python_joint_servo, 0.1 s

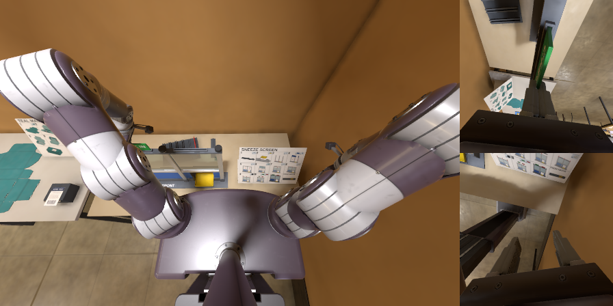R joints 53 -4 33 124 -2 33 105, 195 -373 1229, -7 6 -100, 39 -91 -9, 59. L joints 30 26 0 122 130 -29 -76, 357 452 1252, -1 42 -91, -100 -1 1, 4. Torso joints 973. Base. Head 0 62. Camera 6 0 1829, 47 0 -88, 0 -100 0
right.servo_j([0.926, -0.075, 0.574, 2.170, -0.032, 0.568, 1.835])
right.gripper.move(0.059)
left.servo_j([0.517, 0.450, 0.001, 2.130, 2.277, -0.506, -1.320])
left.gripper.move(0.004)
torso.move(0.973)
base.move(0.000, 0.000, 0.000)
head.move(-0.001, 1.081)

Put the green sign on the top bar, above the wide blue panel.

left.servo_j([0.517, 0.462, 0.016, 2.128, 2.238, -0.487, -1.277])
left.gripper.move(0.000)
head.move(0.001, 1.079)
